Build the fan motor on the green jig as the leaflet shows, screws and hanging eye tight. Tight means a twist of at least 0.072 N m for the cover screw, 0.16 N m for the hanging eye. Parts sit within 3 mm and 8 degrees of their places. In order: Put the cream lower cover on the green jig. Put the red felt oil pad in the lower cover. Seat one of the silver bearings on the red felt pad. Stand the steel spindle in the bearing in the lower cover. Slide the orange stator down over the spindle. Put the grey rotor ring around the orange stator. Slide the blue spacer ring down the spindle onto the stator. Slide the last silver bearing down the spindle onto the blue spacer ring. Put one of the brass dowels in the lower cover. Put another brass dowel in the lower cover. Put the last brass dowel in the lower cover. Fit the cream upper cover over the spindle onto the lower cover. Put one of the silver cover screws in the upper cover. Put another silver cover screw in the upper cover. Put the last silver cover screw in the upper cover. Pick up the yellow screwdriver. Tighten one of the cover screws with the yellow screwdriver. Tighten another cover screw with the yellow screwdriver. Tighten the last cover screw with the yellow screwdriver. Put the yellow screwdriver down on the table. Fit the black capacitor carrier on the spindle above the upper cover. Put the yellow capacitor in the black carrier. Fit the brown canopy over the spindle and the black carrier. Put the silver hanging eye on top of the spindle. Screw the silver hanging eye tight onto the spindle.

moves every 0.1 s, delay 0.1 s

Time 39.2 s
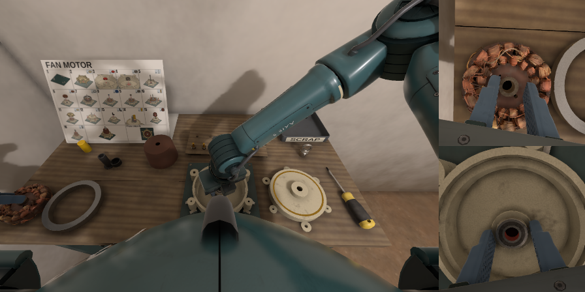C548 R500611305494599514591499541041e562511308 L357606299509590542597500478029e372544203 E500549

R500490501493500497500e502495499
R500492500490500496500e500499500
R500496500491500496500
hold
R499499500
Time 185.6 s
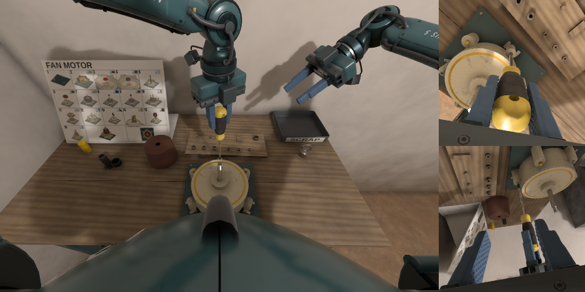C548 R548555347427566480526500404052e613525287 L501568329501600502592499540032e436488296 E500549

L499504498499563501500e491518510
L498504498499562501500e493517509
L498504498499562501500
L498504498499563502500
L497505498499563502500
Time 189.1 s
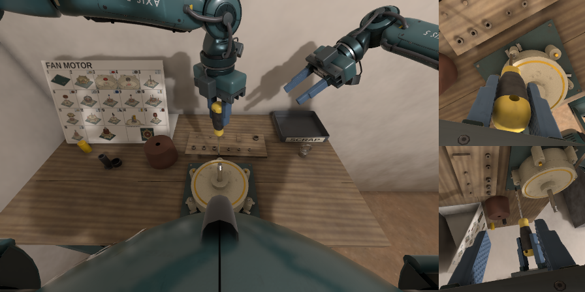C548 R548555347427566480526500404052e613525287 L501565331501600502579501438032e432496301 E500549

L499500498500440500500
L500499498500440500500
L500499498500439500500
L500499497500439500500
L501499497500440500500e516482487
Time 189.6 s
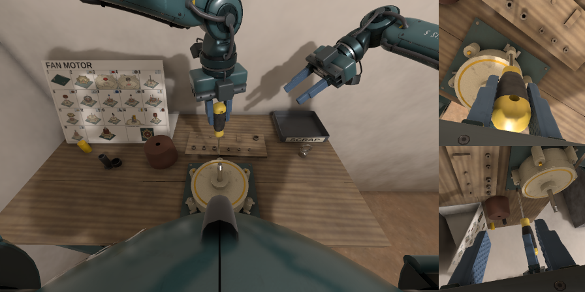C548 R548555347427566480526500404052e613525287 L501565330499600503591499542032e436488296 E500549

L502499498500440501500
L502499498500439501500
L502499498500443500500
L501499499501464500500
L500500500500486500500
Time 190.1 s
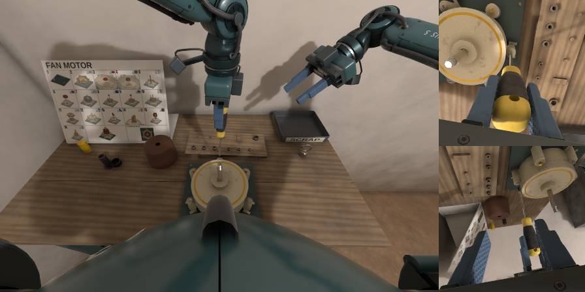C548 R548555347427566480526500404052e613525287 L501565329497600502506498600032e445479289 E500549

hold
L500500500
hold
L501501499
L501503499
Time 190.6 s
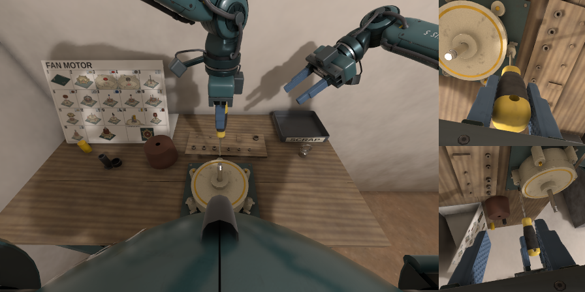C548 R548555347427566480526500404052e613525287 L501565329497600502504498600032e446479289 E500549

L501508499
L500511500500504500500
L499508501500524500500
L498504502500546500500
L497503503500557500500
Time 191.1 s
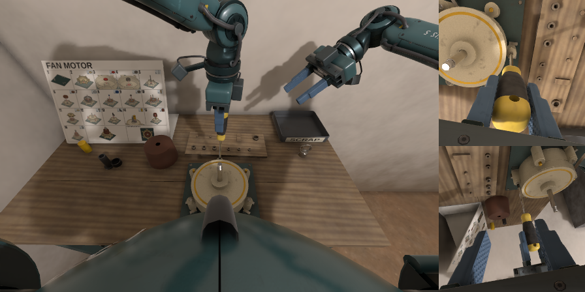C548 R548555347427566480526500404052e613525288 L502568329497600502527499596032e445481291 E500549

L497504504500560500500
L498504504500560500500
L499504504501561500500
L499504504501561500500e490515510
L499504505501560500500e493515509
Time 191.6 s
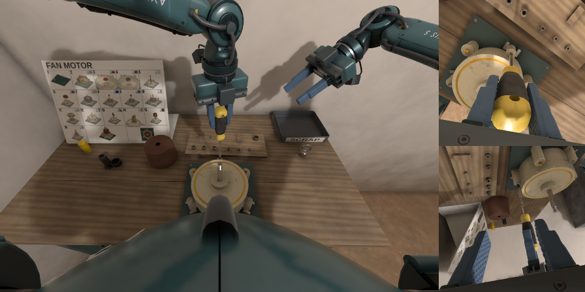C548 R548555347427566480526500404052e613525287 L502568330500600502598499522032e436489298 E500549

L500504504501560500500e494516509
L501504504501561500500e495517509
L501504503501561500500e496516508
L501505503502560500500e496516508
L501505503502560500500e497514507
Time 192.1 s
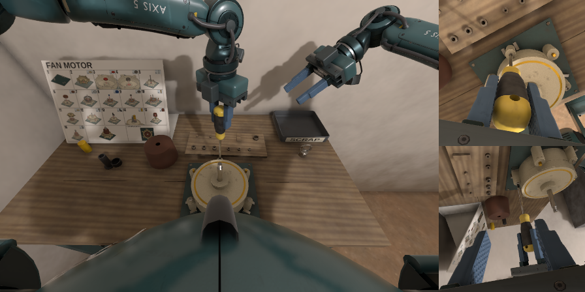C548 R548555347427566480526500404052e613525288 L503567330501600499564499423032e433497302 E500549

L501505502502560499500e498513506
L501505502501561499500e498513505
L501505501501561499500e498513505
L501505501502561499500e498512505
L500505500502557499500e497511504
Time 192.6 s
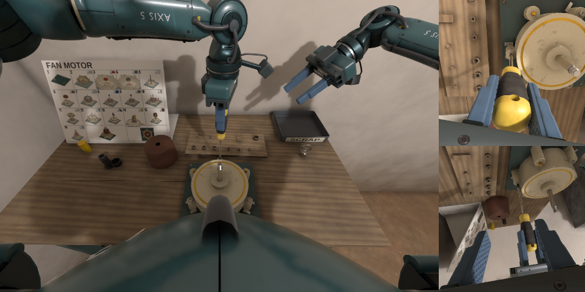C548 R548555347427566480526500404052e613525288 L504568330499600497462497407032e433504305 E500549

L500505501501536499500e498507502
L500505502501515499500
hold
hold
L500505501501525499500
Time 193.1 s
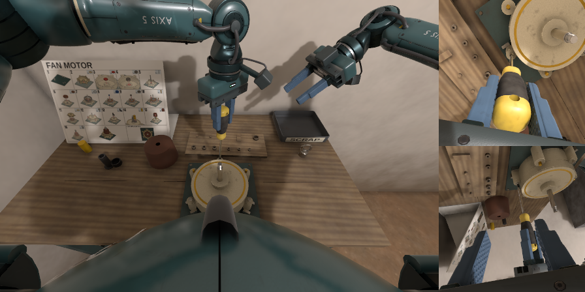C548 R548555347427566480526500404052e613525288 L504567329498600498427497432032e433507306 E500549

L500506500501546498500
L500506500501536499500
L500506501501516499500
hold
hold
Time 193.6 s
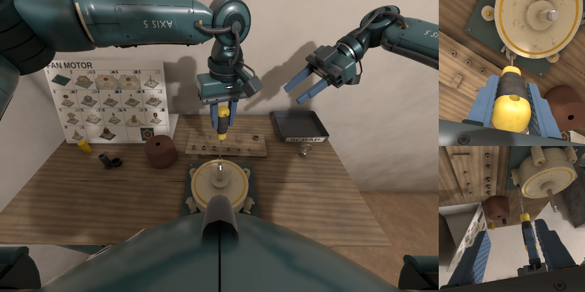C548 R548555347427566480526500404052e613525288 L504567329498600498405497469032e432509307 E500549

L500504502501496499500
L500500502501492499500
L501485502501493499500
L501469500501494499500
L503466495501485500500
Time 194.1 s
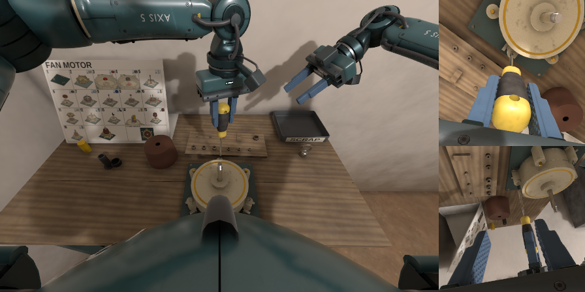C548 R548555347427566480526500404052e613525287 L504561329499600499408499460032e432506306 E500549

L504476491500471500500e503480492
L507488487500458500500e504481492
L509495484500449500500e504483493
L509498482500443501500e505483492
L509499482500442501500e505482491
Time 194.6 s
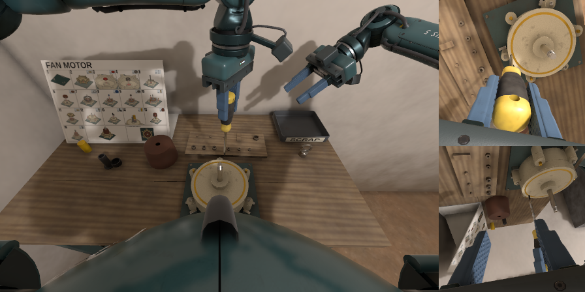C548 R548555347427566480526500404052e613525287 L507555322500600499462499407032e434497302 E500549

L509500482500442500500e505481490
L510499482500442500500e507479488
L509499483500443500500e509478486
L509499483501442500500
L509498483501442501500
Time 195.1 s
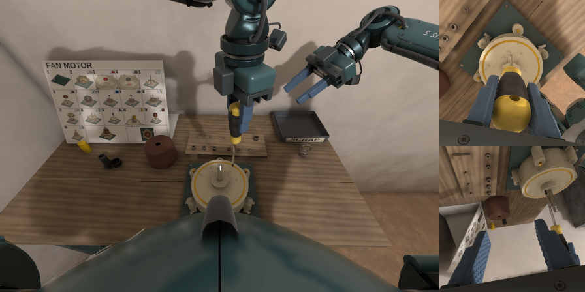C548 R548556347427566480526500404052e613525287 L512555312502600501562499421032e438486295 E500549

L509498482500442501500
L509499482500442501500
L509499482500442501500e520476474
L510498482500443501500e522476471
L510498482501443501500
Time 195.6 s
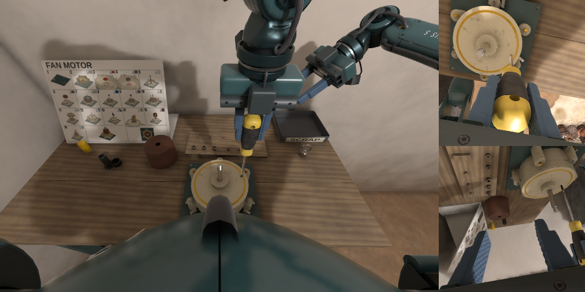C548 R548555347427566480526500404052e613525287 L516554303500600502599500515032e447473283 E500549

L509499482500442501500
L508501482500443501500
L507509485500450501500e518493484
L506517488500460501500e517499492
L504523493499475500500
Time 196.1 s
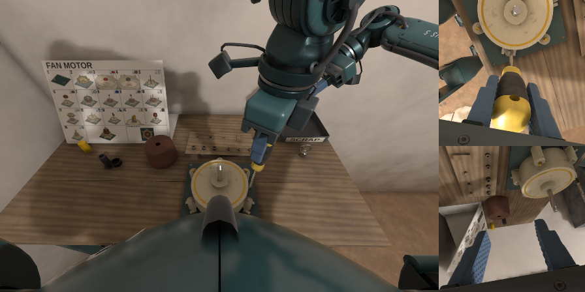C548 R548555347427566480526500404052e613525287 L520558295497600502547500588032e459468272 E500549

L502522497500489500500
L501513499
hold
L500500500
hold
hold
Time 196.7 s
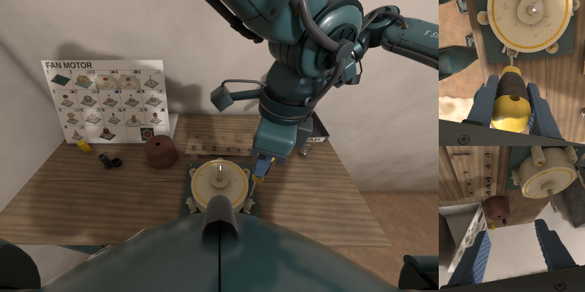C548 R548555347427566480526500404052e613525287 L521564294497600501538500593032e462468272 E500549

L499501499
L498504499
L499508500
L500511501500504500500
L500508502500524500500
L498503502500547500500
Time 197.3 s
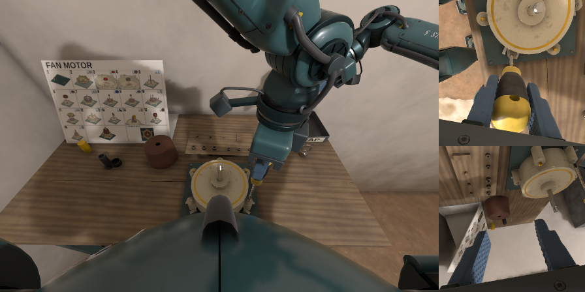C548 R548555347427566480526500404052e613525287 L520567294497600502544500590032e462470274 E500549

L498504504499559500500
L498504505500562500500
L498504505500562501500
L499504504501562501500
L500504504501562501500
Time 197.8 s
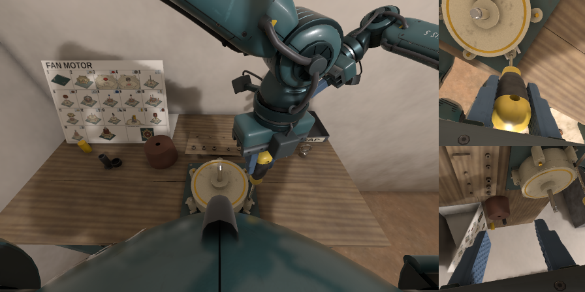C548 R548555347427566480526500404052e613525287 L521567295500600501598500517032e454477286 E500549

L500505504501563501500
L500505504502563500500e494520518
L500505504502562500500e495519516
L501504503502562500500e497520514
L501505503502563500500e498521513
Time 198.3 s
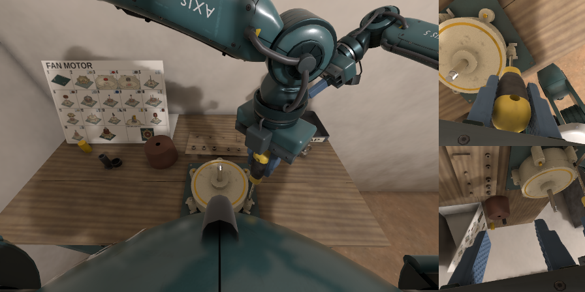C548 R548556347427566480526500404052e613525288 L522567295502600499549498413032e448491299 E500549

L501505503502562500500e499520512
L501505502502563499500e499519512
L500505501502562499500e500519510
L500505501502562499500e500518509
L500505500501562499500e500518508
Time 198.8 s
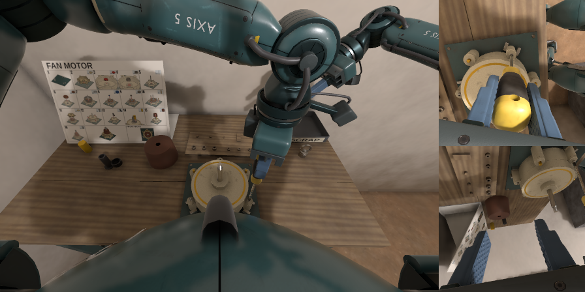C548 R548555347427566480526500404052e613525288 L523567294501600497442498418032e448501304 E500549

L499506500501563499500e500518508
L498506500500563499500e500517507
L498506500500562499500e500516506
L497506500500563499500e500517506
L497506500500559499500e501515505
